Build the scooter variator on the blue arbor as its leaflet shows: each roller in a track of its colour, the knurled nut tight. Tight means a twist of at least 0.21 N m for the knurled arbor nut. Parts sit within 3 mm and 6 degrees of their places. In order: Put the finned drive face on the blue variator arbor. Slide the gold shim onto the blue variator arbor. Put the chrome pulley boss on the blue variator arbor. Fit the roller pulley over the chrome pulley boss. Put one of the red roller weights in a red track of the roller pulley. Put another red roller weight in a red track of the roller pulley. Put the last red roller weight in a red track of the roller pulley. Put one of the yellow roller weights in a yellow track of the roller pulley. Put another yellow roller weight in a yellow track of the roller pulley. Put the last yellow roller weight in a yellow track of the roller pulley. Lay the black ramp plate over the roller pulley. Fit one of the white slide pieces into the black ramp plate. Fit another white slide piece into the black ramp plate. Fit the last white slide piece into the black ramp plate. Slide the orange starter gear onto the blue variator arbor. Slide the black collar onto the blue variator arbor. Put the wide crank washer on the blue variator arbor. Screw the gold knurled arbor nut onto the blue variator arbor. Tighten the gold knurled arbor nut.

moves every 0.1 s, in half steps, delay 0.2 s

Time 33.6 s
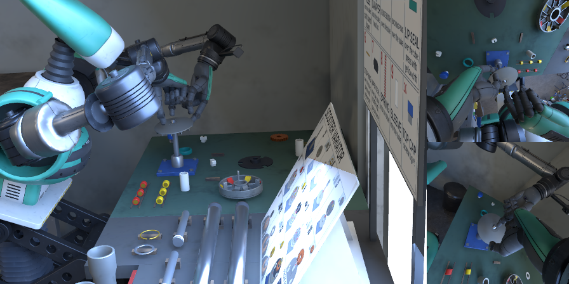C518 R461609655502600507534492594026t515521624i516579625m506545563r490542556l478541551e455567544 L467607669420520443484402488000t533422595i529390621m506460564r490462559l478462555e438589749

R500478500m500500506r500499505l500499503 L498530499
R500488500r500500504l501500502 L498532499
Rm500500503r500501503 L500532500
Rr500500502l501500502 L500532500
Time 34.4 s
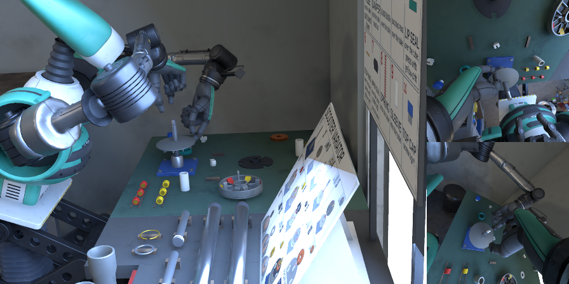C518 R461602655502600507534492594028t515517624i515577625m506543574r490540565l479539558e453564544 L467620669420520443484402488000t533422595i528391621m506460564r490462559l478462555e437593750

L500524500
L500520500
L499514502
L499508502
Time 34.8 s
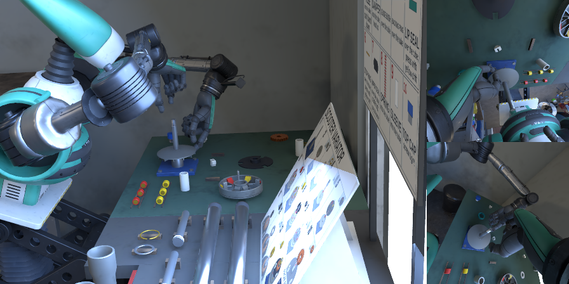C518 R461602655502600507534492594028t515517624i515577625m506543574r490541566l478539559e453564544 L467627669420520443484402488000t533422595i529390621m506460564r490462559l478462555e437595750

L498502499
hold
hold
L513496509
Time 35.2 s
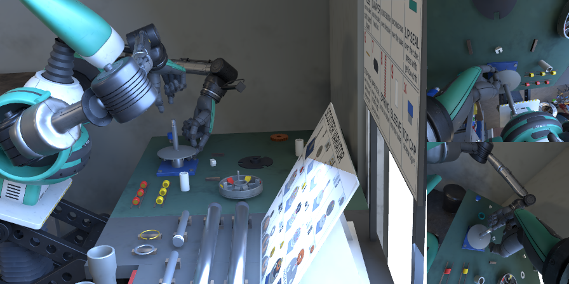C518 R461602655502600507534492594028t515517624i515577625m506543574r490541566l478539559e453564544 L466629669420520443483402488000t533422595i529390621m506460564r490462559l478462555e436595750

L528494520
R500500500 L536490526
L537482527
L539468531501498498500e513486492
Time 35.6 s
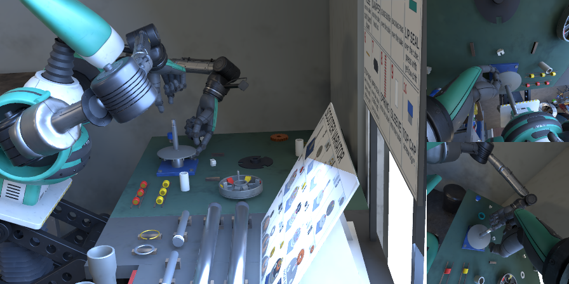C518 R461602655502600507534492594028t515517624i515577625m506543574r490541566l478539559e453564544 L469628671420521443483402488000t533422595i529390621m506460564r490462559l478462555e437595750

L538452530e513480492
L529436521
L518426513
L511426508
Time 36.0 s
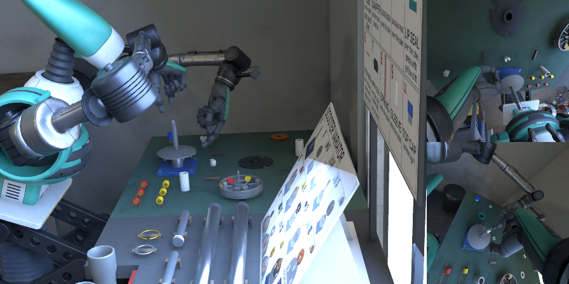C518 R461602655502600507534492594028t515517624i515577625m506543574r490541566l478539559e453564544 L478622678421521442483402487000t533422595i529390621m506460564r490462559l478462555e440593748

L508434506
L505452506
L502470504
L502486501
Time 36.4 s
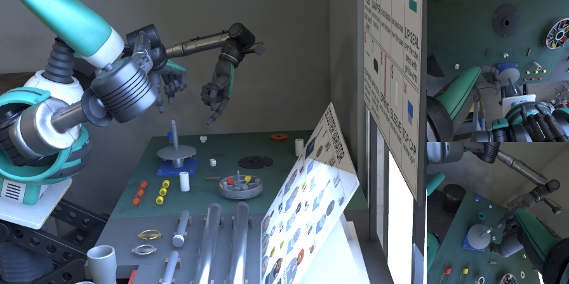C518 R461602655502600507534492594028t515517624i515577625m506543574r490541566l478539559e453564544 L482606680421522442483402487000t533422595i529390621m506460564r490462559l478462555e443589746

hold
hold
hold
Lt500502502i499500500
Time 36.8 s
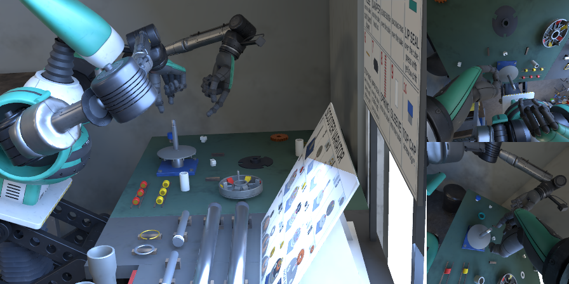C518 R461602655502600507534492594028t515517624i515577625m506543574r490541566l478539559e453564544 L482602681421521443483402487000t533422595i529390621m506460564r490462559l478462555e444588745

Lt499515515i495501501m500500501
Lt493547530i491502502m500499505r500500502l500500501
Lt487573527i490503502m501499506r500499505l501500502
Lt486569512i492503501m501498507
Lt489545499i495503501l501499503
Lt494521496m500498504r500499502l500499503
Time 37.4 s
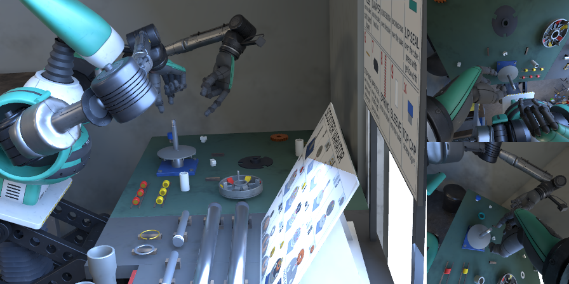C518 R461602655502600507534492594028t515517624i515577625m506543574r490541566l478539559e453564544 L482602681421521443483402487025t527466625i520392623m506459568r490462561l478462556e444588745

hold
Lt499503499
L510502503501502496500t499492501i499505502r500499501
L527510507503508485500t500489501i500510501r500499501
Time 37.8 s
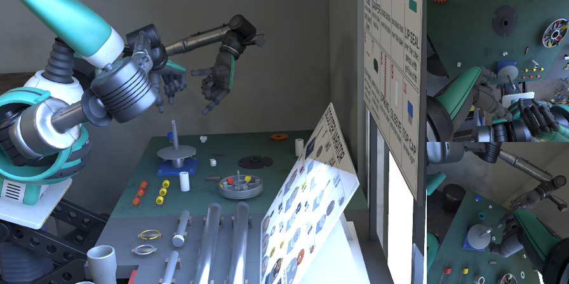C518 R461602655502600507534492594028t515517624i515577625m506543574r490541566l478539559e453564544 L482603681421521443483402487070t516511623i516395624m506457574r490461565l478461559e444588745

L551520512507512473500t500488501i500511501
L572530517511516461500t500491498i500512496e525488479
L587536523515520452500t500490492i500512489e527486475
L597542526518524444500t500488483i500513483e524490478
